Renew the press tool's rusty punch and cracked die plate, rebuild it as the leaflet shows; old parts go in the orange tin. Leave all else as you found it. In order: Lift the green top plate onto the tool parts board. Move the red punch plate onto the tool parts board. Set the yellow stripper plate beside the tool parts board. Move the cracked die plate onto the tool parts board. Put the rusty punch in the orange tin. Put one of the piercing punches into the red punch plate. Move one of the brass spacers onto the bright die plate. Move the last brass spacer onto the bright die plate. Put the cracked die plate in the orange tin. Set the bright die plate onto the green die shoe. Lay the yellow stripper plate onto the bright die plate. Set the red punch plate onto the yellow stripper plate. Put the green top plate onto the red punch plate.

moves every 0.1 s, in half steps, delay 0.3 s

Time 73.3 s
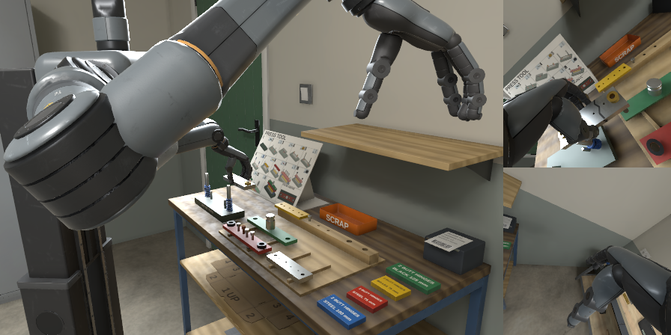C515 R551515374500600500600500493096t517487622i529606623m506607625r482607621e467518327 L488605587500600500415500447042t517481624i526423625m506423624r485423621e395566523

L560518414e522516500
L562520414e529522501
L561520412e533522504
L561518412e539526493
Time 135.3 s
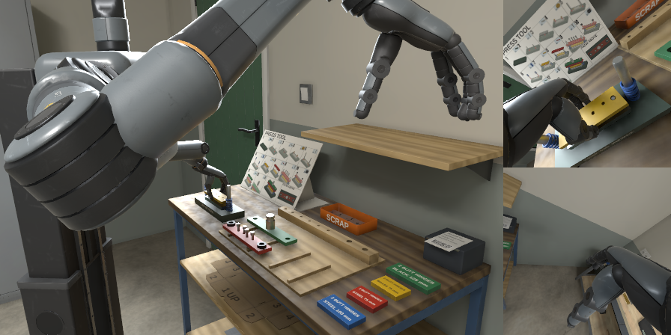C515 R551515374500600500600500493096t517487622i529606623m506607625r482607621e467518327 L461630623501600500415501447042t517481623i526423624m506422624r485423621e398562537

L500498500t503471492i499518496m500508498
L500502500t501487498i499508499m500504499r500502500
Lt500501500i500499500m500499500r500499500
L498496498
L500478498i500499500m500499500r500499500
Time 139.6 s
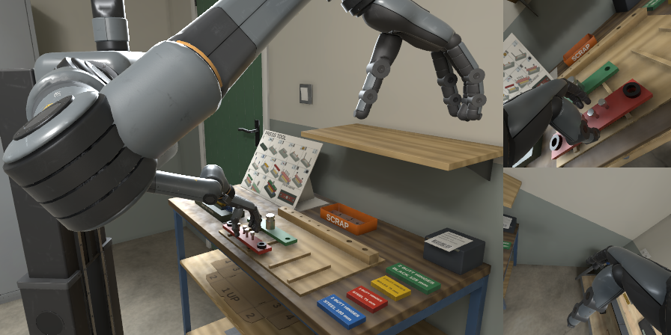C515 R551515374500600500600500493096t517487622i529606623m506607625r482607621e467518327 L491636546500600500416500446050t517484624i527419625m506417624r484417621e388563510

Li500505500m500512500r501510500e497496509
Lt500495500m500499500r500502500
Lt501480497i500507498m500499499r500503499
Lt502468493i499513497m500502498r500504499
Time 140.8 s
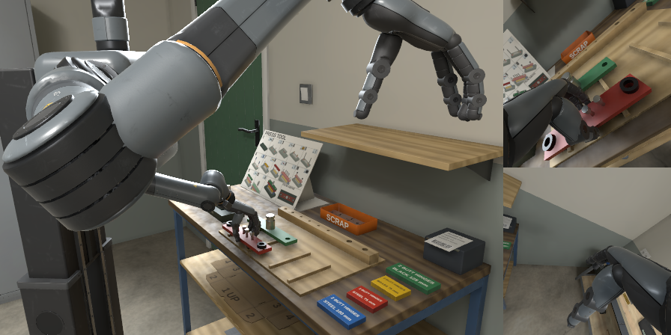C515 R551515373500600500600500493096t517487622i529606623m506607625r482607621e467518327 L492639546500600500416500446042t517484624i526426625m506425624r485425621e388563513

hold
L500482500e493490516
L498462500e486482523
L500436502e482476522
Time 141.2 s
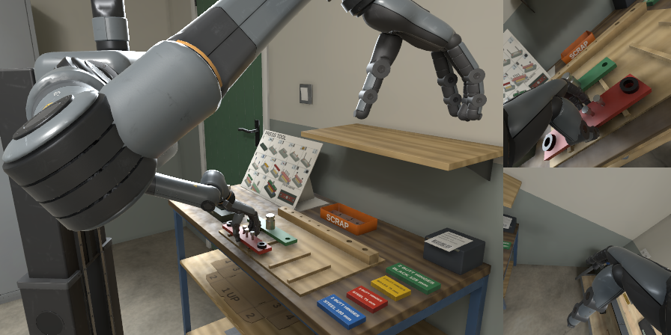C515 R551515373500600500600500493096t517487622i529606623m506607625r482607621e467518327 L492639546500600500416500446042t517484624i526425625m506425624r485425621e388563513

L495418507e480472522
L489418526e477464533
L480430548e477456543
L474438568e476446549
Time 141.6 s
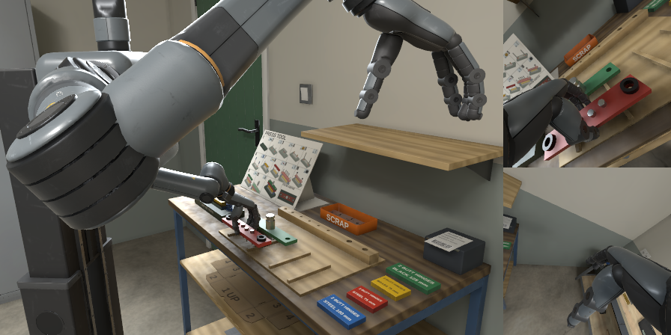C515 R551515374500600500600500493096t517487622i529606623m506607625r482607621e467518327 L491628547500600500416500446042t517484624i526425625m506425624r485425621e385558517

L468440581e477436551
L467442585
L466442583e484452525
L464446584502502500500e491472508
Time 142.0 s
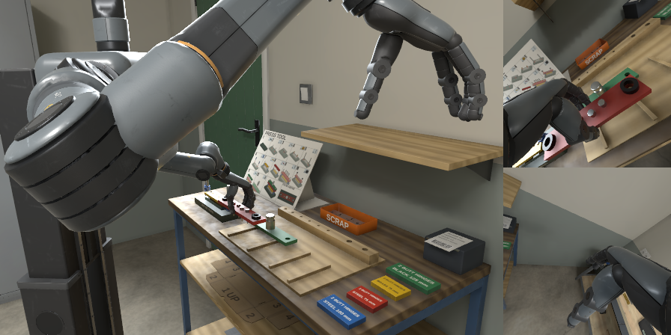C515 R551515374500600500600500493096t517487622i529606623m506607625r482607621e467518327 L486615561500600500415500447042t517484624i526425625m506425624r485425621e380547527

L463450588e495482505
L464456592e500488510
L464462594e504498511
L463468596e512514510
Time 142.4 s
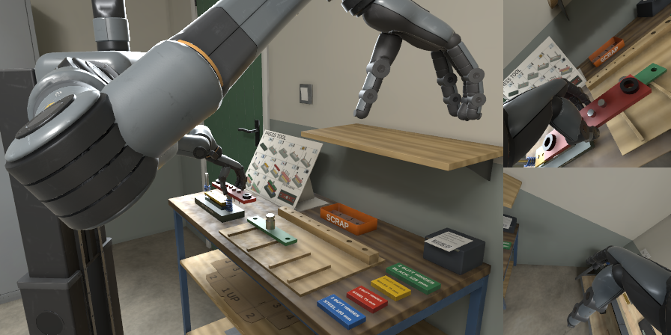C515 R551515374500600500600500493096t517487622i529606623m506607625r482607621e467518327 L479605580501600500415500448042t517484624i526425625m506425624r485425621e377540531

L463470596e520530509
L462476594e530546509
L464486592e541554513
L466506583e551562511
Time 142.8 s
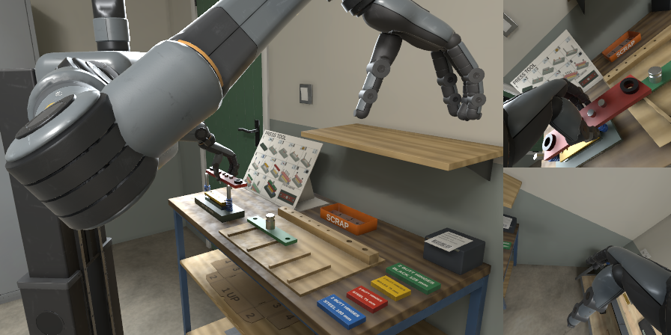C515 R551515374500600500600500493096t517487622i529606623m506607625r482607621e467518327 L471600600501600500415500448042t517484624i526425625m506425624r485425621e380543533

L470524572e549552513
L477530553
L484522537
L491508518
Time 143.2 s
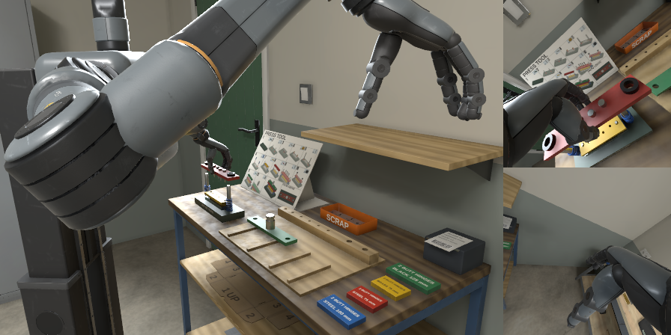C515 R551515374500600500600500493096t517487622i529606623m506607625r482607621e467518327 L464603619501600499415500448042t517484624i526425625m506425624r485425621e390555536

hold
hold
hold
L499492496
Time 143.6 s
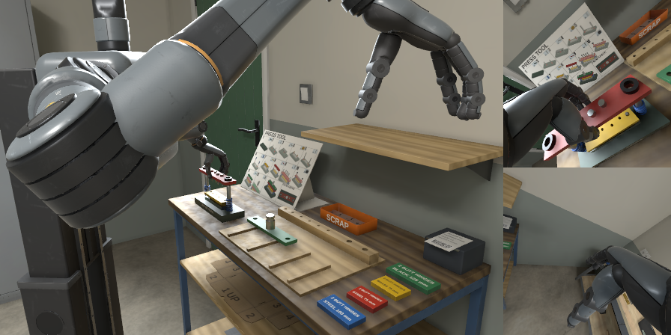C515 R551515374500600500600500493096t517487622i529606623m506607625r482607621e467518327 L461607624501600500415501448042t517484624i526425625m506425624r485425621e392556538

hold
L499490496
L499488494
hold
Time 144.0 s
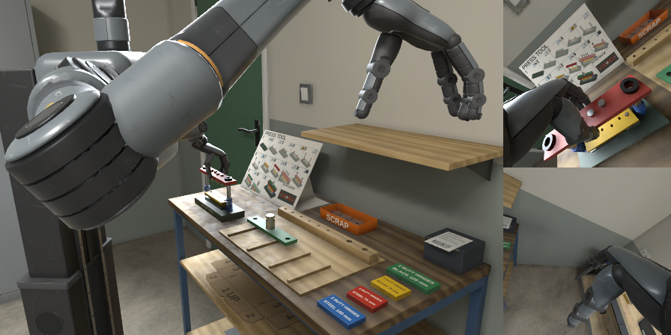C515 R551515374500600500600500493096t517487622i529606623m506607625r482607621e467518327 L462607624501600500415501448042t517484624i526425625m506425624r485425621e392556538

hold
hold
hold
hold
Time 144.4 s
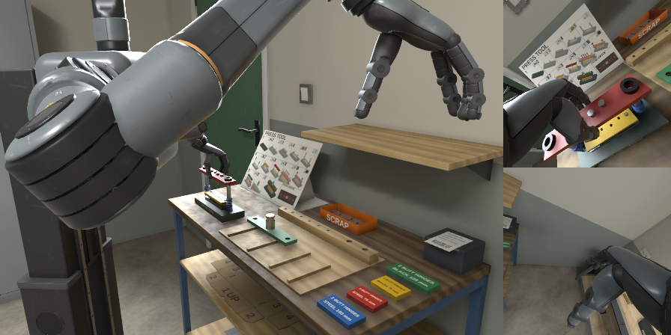C515 R551515374500600500600500493096t517487622i529606623m506607625r482607621e467518327 L461607624501600500415501448042t517484624i526425625m506425624r485425621e392556538

L498492498
L497494496500500498500
L499498496
L500500498
L500502498
L500502498
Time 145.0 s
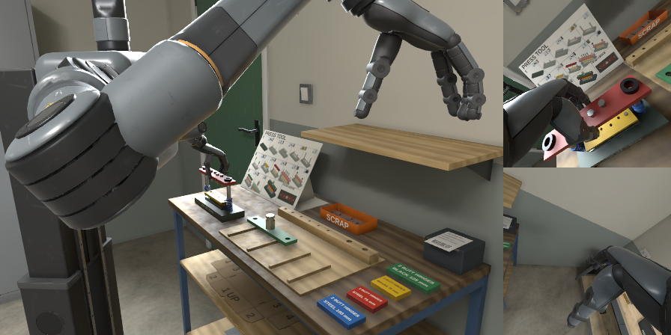C515 R551515374500600500600500493096t517487622i529606623m506607625r482607621e467518327 L461608624502600500415501448042t517484624i526425625m506425624r485425621e392556537

L499502496t504466491m500508498r500506498
L499500496
L499500496
L498502498
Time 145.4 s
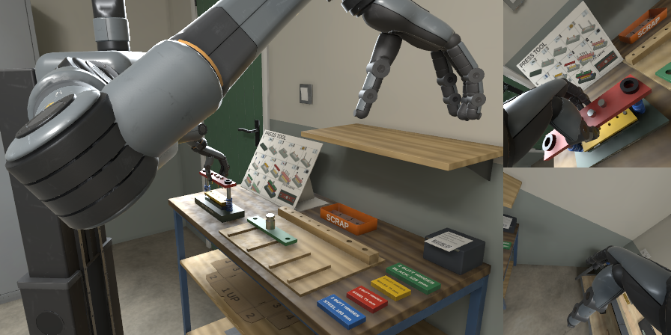C515 R551515374500600500600500493096t517487622i529606623m506607625r482607621e467518327 L461611624502600499415501448042t517484624i526425625m506425624r485425621e393557537

L498502498
L500502498
L499502496
L499502496
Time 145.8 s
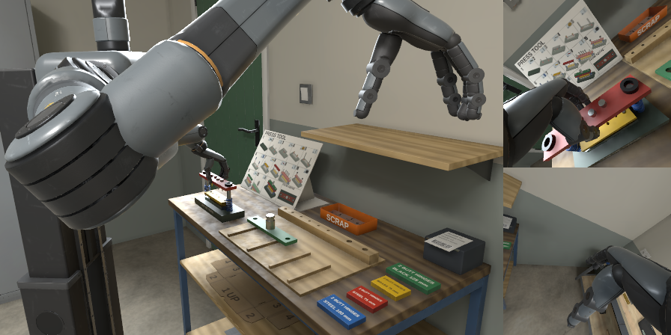C515 R551515374500600500600500493096t517487622i529606623m506607625r482607621e467518327 L461613624502600499415501448042t517484624i526425625m506425624r485425621e393558537

L500500498
L500500498
L500502498
L499502496
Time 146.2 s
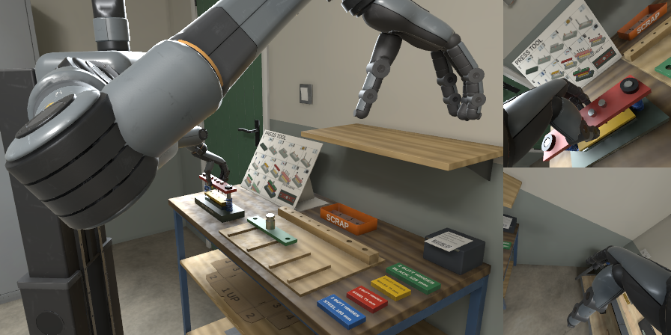C515 R551515374500600500600500493096t517487622i529606623m506607625r482607621e467518327 L461616624502600500415501448042t517484624i526425625m506425624r485425621e394558537

L499502496
L500500498i498520494r500505499
L500500498
L500502498
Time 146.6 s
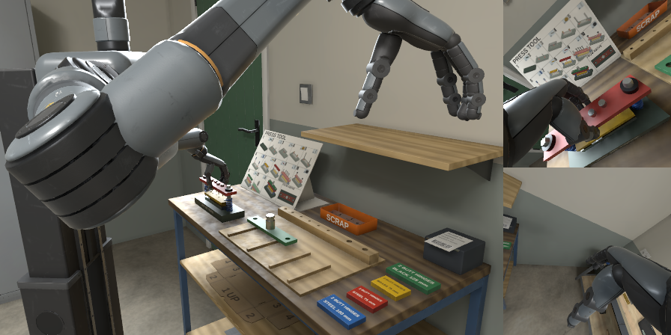C515 R551515374500600500600500493096t517487622i529606623m506607625r482607621e467518327 L461618624502600499415501448042t517484624i526425625m506425624r485425621e395559537

L498502498
L500502498
L499502496
L499502496
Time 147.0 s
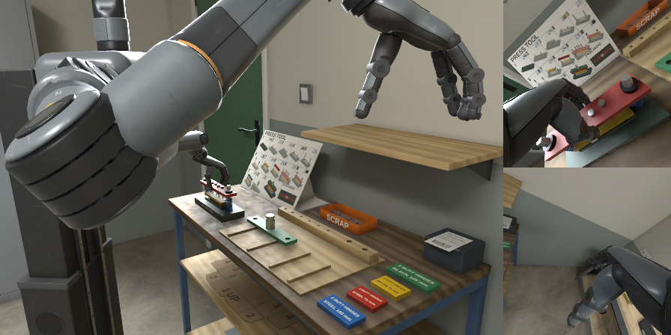C515 R551515374500600500600500493096t517487622i529606623m506607625r482607621e467518327 L461621624502600499415501448042t517484624i526425625m506425624r485425621e395560537

L500498498
hold
hold
L500500498t502474494i499515497m500506499r500503500
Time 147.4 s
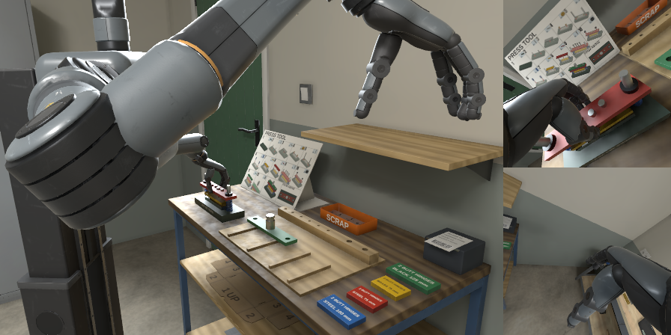C515 R551515374500600500600500493096t517487622i529606623m506607625r482607621e467518327 L461623624502600500415501448042t517484624i526425625m506425624r485425621e396560537

Lt501491499i500505499m500502500r500501500
Lt500501500i500499500m500499500r500499500
L500496498
L500480498498500500500m500499500r500499500
L499464496t500501500i500499500m500499500r500498500
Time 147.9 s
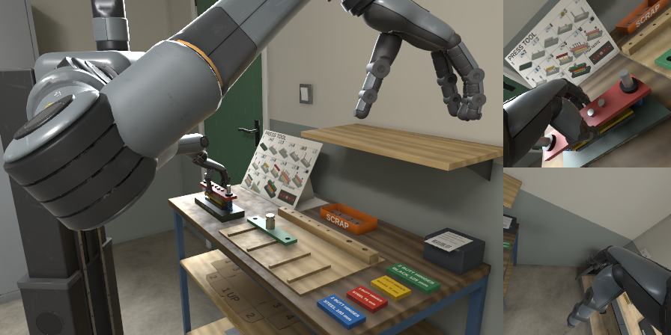C515 R551515373500600500600500493096t517487622i529606623m506607625r482607621e467518327 L461623624502600500415501448043t517484624i526424625m506424625r485425621e396561537

L503450491t500504500i500495500m500495500r500495500
L509444482t500508500i501491500m500490500r499491500
L528452462t500506500m500493500
L545466443t500503500
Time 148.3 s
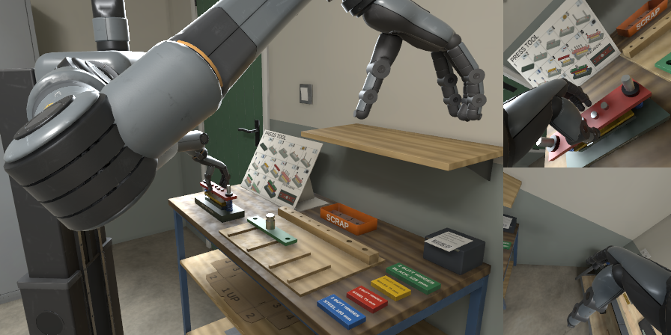C515 R551515374500600500600500493096t517487622i529606623m506607625r482607621e467518327 L462617623502600499415501448046t517486624i526423625m506423625r485423621e394559537

L558480428r500499500
L563488422500500500500
L566494417t500499500
L566500417
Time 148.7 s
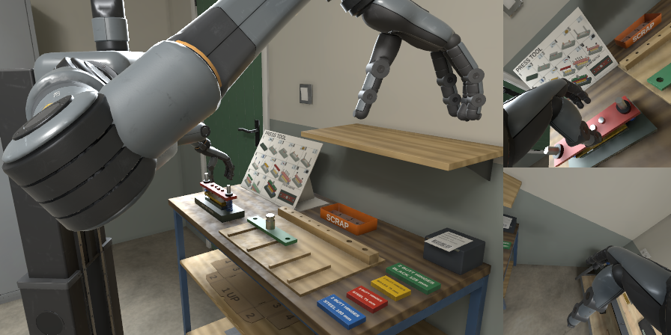C515 R551515374500600500600500493096t517487622i529606623m506607625r482607621e467518327 L468608614501600500415501448061t517492624i527415625m506415625r484415621e392559532

L567508419500500500500
L565516419
L563524422e517520483
L563530422e514516489
